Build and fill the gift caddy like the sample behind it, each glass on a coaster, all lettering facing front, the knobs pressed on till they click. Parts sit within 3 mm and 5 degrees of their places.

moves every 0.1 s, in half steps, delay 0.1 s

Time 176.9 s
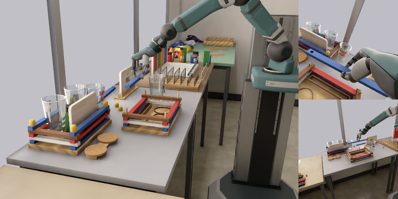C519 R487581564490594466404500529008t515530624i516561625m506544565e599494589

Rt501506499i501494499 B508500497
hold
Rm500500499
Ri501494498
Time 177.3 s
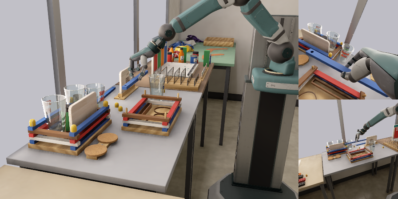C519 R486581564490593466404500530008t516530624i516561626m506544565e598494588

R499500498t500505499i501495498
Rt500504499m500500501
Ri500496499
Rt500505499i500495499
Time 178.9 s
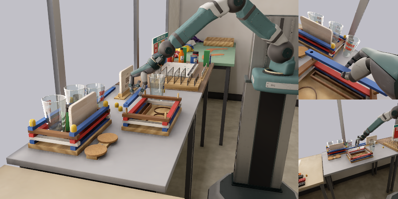C519 R486599562489593466404500528008t516530624i516561626m507544567e592501586

hold
hold
R500500500498502501500
hold
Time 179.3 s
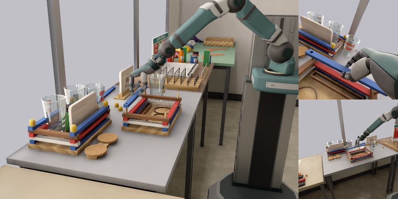C519 R486599562489593466404499529008t516530624i516561626m507544567e592501586

R500500500498502501500
R500500500497502502500
R502502499
R502504499
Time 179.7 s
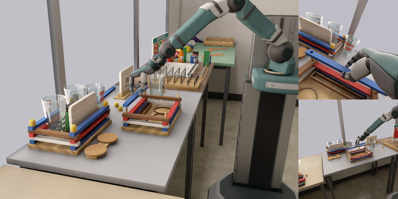C519 R486599562487593464405499530008t516530624i516561626m507544567e592501586

R500508500500500500500
R500512500
R500514500
R500516500
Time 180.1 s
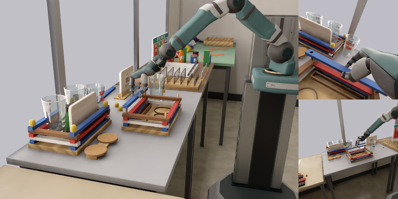C519 R486602562488593464405499530008t516530624i516561626m507544567e591502586

R500512500
hold
hold
hold
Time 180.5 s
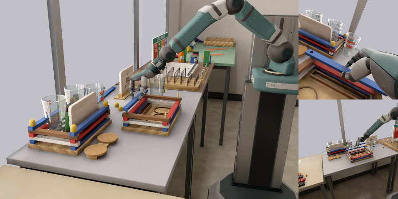C519 R486603562487593464405499530008t516530624i516561626m507544567e590503586

R500510500
R500520500t500503499i500497499
R500518500t500501500i500499500
R500508500t500499500i500501500
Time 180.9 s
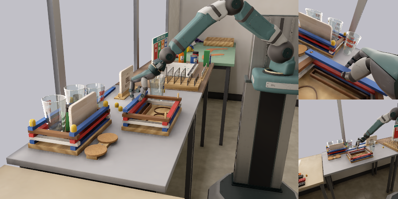C519 R486606562488593464405499530009t515529624i516561626m507544567e589504586

Rt500497500i500503500
Rt500495500i500505500
Rt500493500i500508500m500500502
Rt500497500m500499504
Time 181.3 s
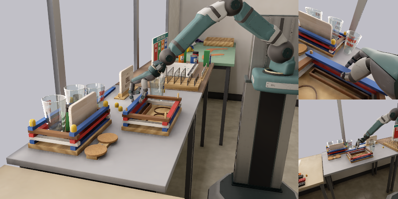C519 R486607562487593464405499530014t515526624i516565626m507544568e589504586

Ri499503500m500500505
Rm500499503
Rm500500502
R500494500m500500502
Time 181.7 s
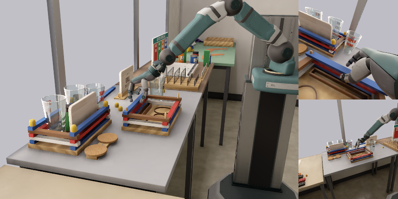C519 R486606562487593464405499530018t515524624i515570626m507543572e589504586

R499472503
R493454508505496502500
R479458521513488502500
R467472535520484503500
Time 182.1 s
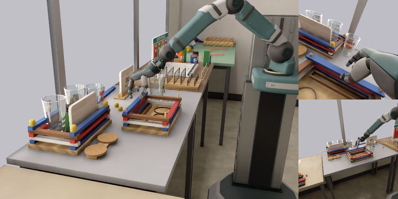C519 R485600563487593467404497528018t515524624i515570626m507543574e591502587

R458488544524480502500
R457496547527478503500
R457498549528476505500
R459498553530476504500
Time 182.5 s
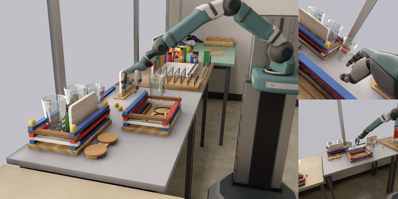C519 R476598573490598483401492512018t515524624i515570626m507543574e587507590

R461500554529478502500
R462500555527478503500
R462500555527478503500
R463500557528478501500
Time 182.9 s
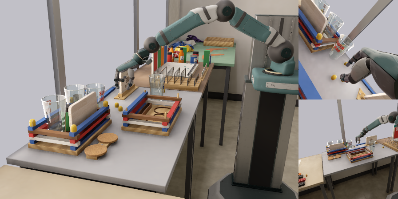C519 R466598587489599505401489490018t515524624i515570626m507543574e582514594

R464502559528478501500
R465504561528478501500
R468512561528478501500
R470524560528478501500
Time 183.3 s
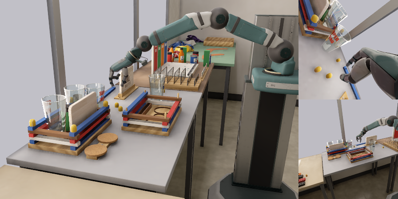C519 R459599601487596524404494471018t515524624i515570626m507543574e577524598

R471544560526480501500
R475560550523482501500
R485562534514488501500
R494552515507494501500
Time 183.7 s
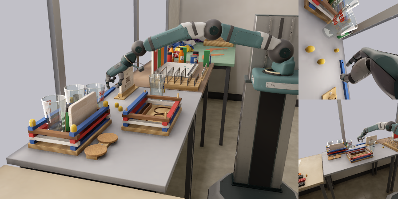C519 R454610612483591537409500459018t515524624i515570626m507543574e573538602

R500528504
hold
R500500500
hold
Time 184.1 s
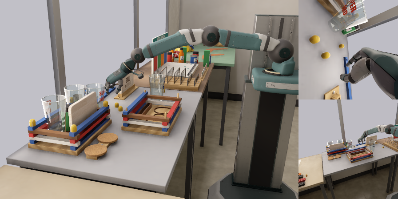C519 R454614613482591538409500458018t515524624i515570626m507543574e572540602

hold
B502500499
B511500496
B526500489
B540499483
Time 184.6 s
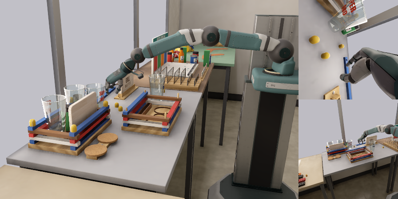C519 R453613612483591538409500459018t515524624i515570626m507543574e571540598

B549499479
B550499480
B543499482
B530500487
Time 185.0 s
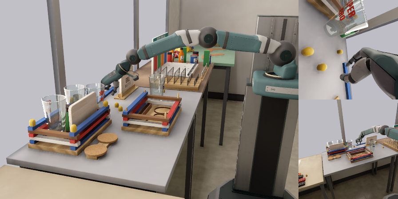C519 R447614603485591539407500464018t515524624i515570626m507543574e565540584

B514500495
B507500494
B513500486
B525499476
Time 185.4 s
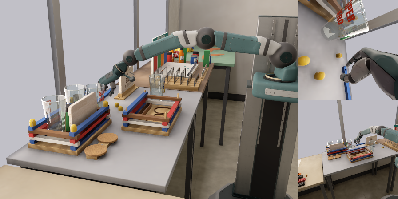C519 R446613604486591539405500467018t515524624i515570626m507543574e563540581

R498502497 B536499466
B545498457
B552498450
R500500500 B559497444
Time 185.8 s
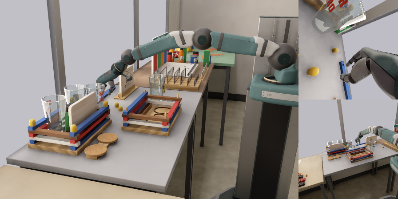C519 R443614612491591541402500480018t515524624i515570626m507543574e556540575

B564496439
B566496436
B566496438
B565496439
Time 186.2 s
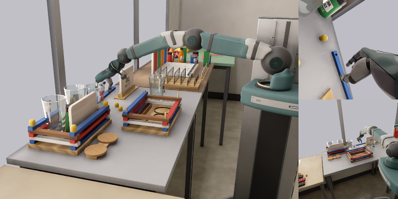C519 R440614625499591542400500499018t515524624i515570626m507543574e544540567

B562496441
B557497446
B550497453
B543498460
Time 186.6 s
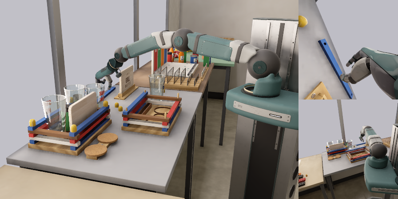C519 R440614636506591541401500514018t515524624i515570626m507543574e533540562

B534498469
R499500498 B523499479
B512499490
R500498500
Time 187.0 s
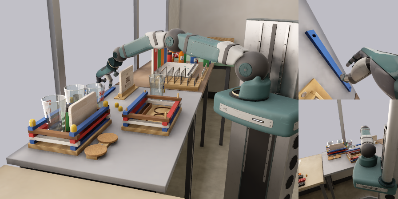C519 R440614642509591541403500522018t515524624i515570626m507543574e527540560

hold
hold
hold
hold
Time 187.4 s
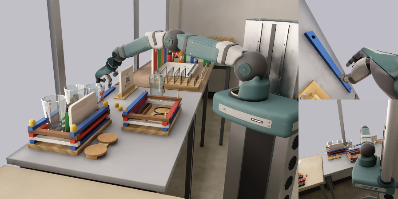C519 R440614642509591541403500522018t515524624i515570626m507543574e527540560

hold
hold
hold
hold
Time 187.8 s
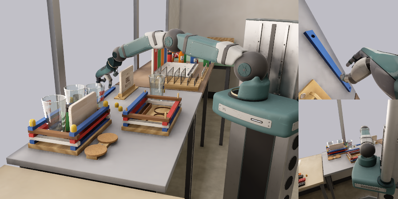C519 R440614642509591541403500522018t515524624i515570626m507543574e527540561

R496526497
R495550496498500501500
R496554497
R499544498t500505500i500493500
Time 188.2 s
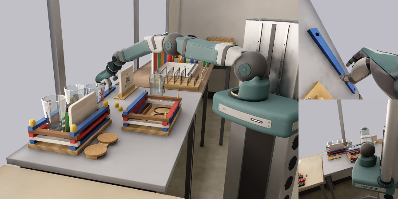C519 R439623641509591540403500523018t515524624i515570626m507543574e526546561

R500526500500500500500
R500510500t500505500i501493500
Rt500505500
Rt500502500i501495499
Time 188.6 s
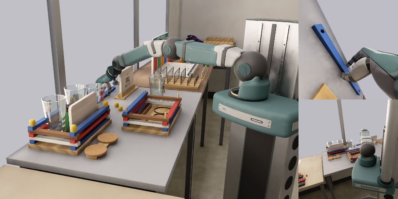C519 R439625641509591540403500523010t515529624i515564626m507543574e526549561

Rt500507498i501490497m500500499
Rt501511497i502485496m500500497
Rt501509497i502489497
Rt501510498i502489497m500500497
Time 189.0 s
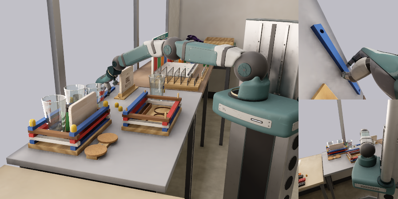C519 R439625641509591540403500523007t515531624i515561626m507543572e526549561

R500500500t501508498i502490497m500500497
R500476500t501507498i501491497m500500497
R502446499t501504499i501494499m500500497
R502420499t500503499i500496499m500500497
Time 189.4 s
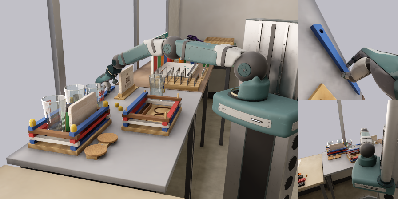C519 R439620641509591540403500523007t515530624i515560626m507544568e527545561

R502410499
R500408500t500503499i500497499m499500500
R503408501t500502499
R511404499m500500502
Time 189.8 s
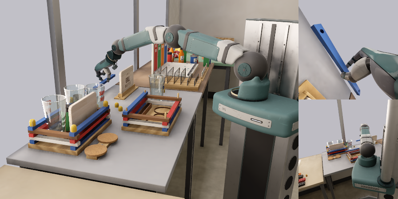C519 R439600641509591540403500523008t515529624i515561626m506544567e528534559

R524404498500502500500t501505499
R552418494500504500500i501496499
R577438489500508500500
R592464485497508499500t500505499
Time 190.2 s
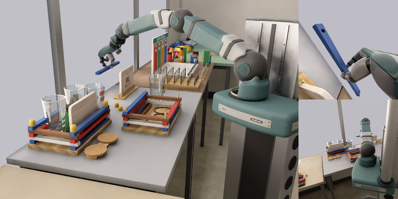C519 R450582640510591540403499526008t516530624i516561626m507544568e536514555

R599486481499508498500i500495498m500500499
R601496480499510498500t500506499i500494498
R604498476499510498500m500501498
R602500473499510498500t501509498i502491498m500501498
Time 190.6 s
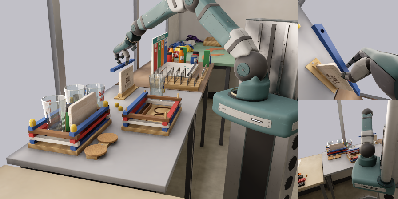C519 R471580635513591539405500532008t515530624i515561625m507544567e548496549

R601502471499510498500t501511497i502490497m500500497
R602502468499510498500t501510497m500500497
R600500465499510498500t501507498i501492498
R598500461499510498500t500506499i500494498
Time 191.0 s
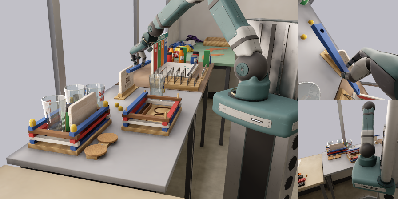C519 R496580626516591538408499539008t516530624i516560626m507544564e560485541

R597500460499510498500
R597500457499510498500t500505499i500494498m500500501
R594500452499510498500i501496499
R591500449499510498500t501504499m500500502
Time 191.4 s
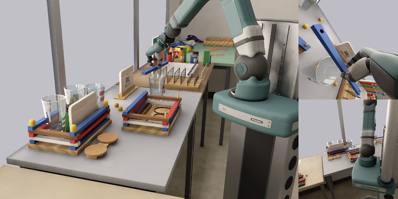C519 R514580617518591537411499545008t515530624i515560626m507544564e572477531

R590500448499510498500i500497499m500500503
R589502446499510498500t500503499
R584508446499510498500m500499503
R566526454497508499500t500505499i501495499
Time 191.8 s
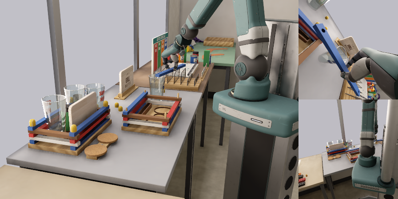C519 R532581605521591536414499551008t516529624i515561626m507544567e582472518

R544542468497506499500t500509498i501492498m499500500
R523552487m500500497
R510550497t500505499i500495499
R503530501t501503499i501496499m500500499
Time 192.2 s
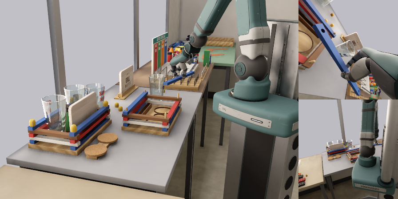C519 R539592600522591534416500554007t515530624i515561626m507544566e580473521

R500510500500500500500m500500501
hold
Rt500504499m500500502
B499500500
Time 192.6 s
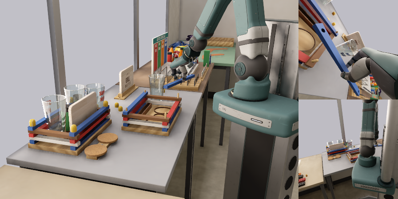C519 R538592600522591534416500554008t516529624i516561626m507544567e580473522

B493500500
B482500499
B469500495
B458501489
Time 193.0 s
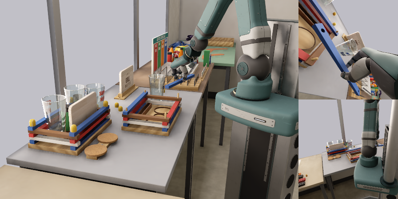C519 R544592605521591535414500552008t516529624i516561626m507544568e585473526

B449502488
B442502489
B438502492
B437502493
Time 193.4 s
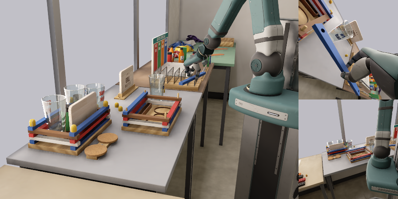C519 R565592622521591534415500553008t516529624i516561626m507544568e605473542

B440503494
B445503496
B453502499
B462502502
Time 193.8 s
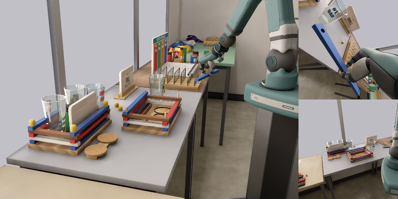C519 R584592636522591534416500554008t516529624i516561626m507544568e624473557

B475502502
B488502502
B499502507
B505502518
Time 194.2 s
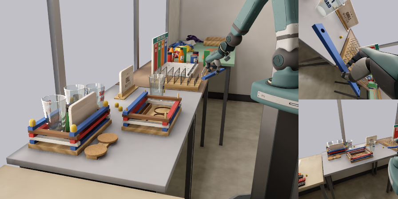C519 R587592638521591534415500553008t516529624i516561626m507544568e629473561

B509502532
B512503544
B515503554
R499500498 B517503561
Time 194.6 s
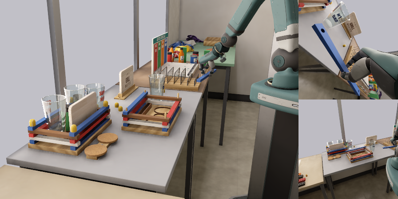C519 R573592626517591537409500541008t516529624i516561626m507544568e624473555

B519503565
B520503568
B519503567
B518503563
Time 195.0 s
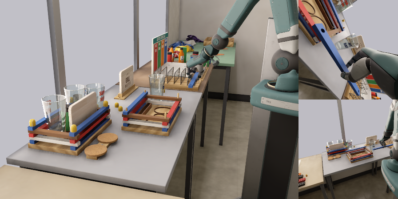C519 R550592598508591540402500518008t516529624i516561626m507544568e618473543

B516503556
B513503545
B509502534
B506502521
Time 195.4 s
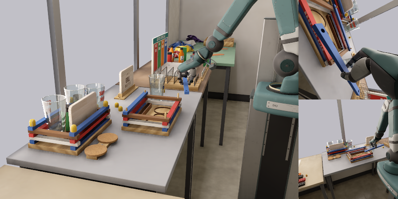C519 R542592582503591541400500506008t516529624i516561626m507544568e616473534

hold
R500498500 B506502499
B517502492
R499500498 B531502480
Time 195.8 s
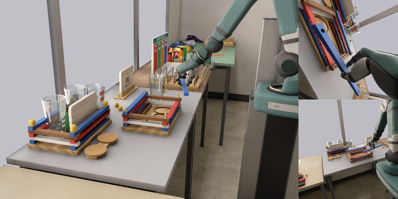C519 R539592575502591540400500504008t516529624i516561626m507544568e614473529

B543500465
R500500500 B552499455
B558498453
R500500500 B561497453
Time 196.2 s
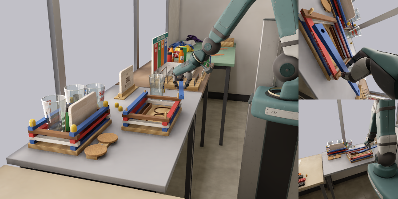C519 R535592565505591540401500512008t516529624i516561626m507544568e605473512

B562497453
B560496456
B555496460
B547497467
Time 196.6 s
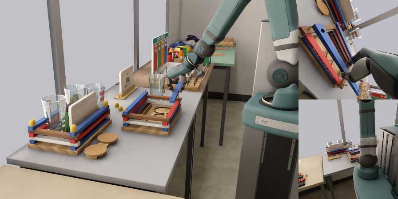C519 R527592552510591540403500525008t516529624i516561626m507544568e592473492

B537497476
R501500502 B525498483
R500500500 B511498492
hold
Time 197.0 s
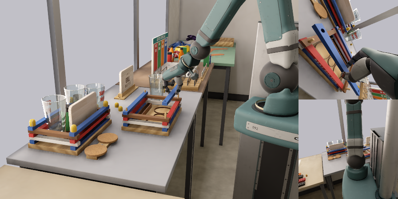C519 R525592548512591539404500529008t516529624i516561626m507544568e586473484

hold
hold
hold
hold
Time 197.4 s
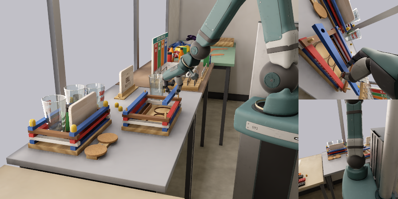C519 R525592548512591539404500529008t516529624i516561626m507544568e586473484

hold
hold
R499514503502500499500 B500500500
R501526506502498499500
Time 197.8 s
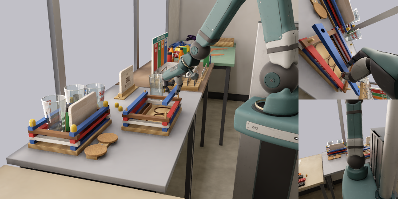C519 R525594548512591539404500528008t516529624i516561626m507544568e585474485

R499530507503498498500
R500526504
R501516502
hold
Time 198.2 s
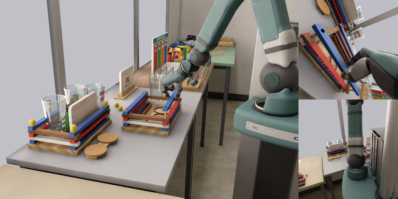C519 R525599549512591541404501528008t516529624i516561626m507544568e581475489

hold
hold
R500502500503500501500
R500504500
R500504500
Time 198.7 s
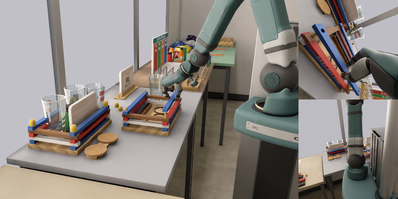C519 R525599549512590541404500527008t516529624i516561626m507544568e580476490

R500504500
R500508500
R500510500
R500512500
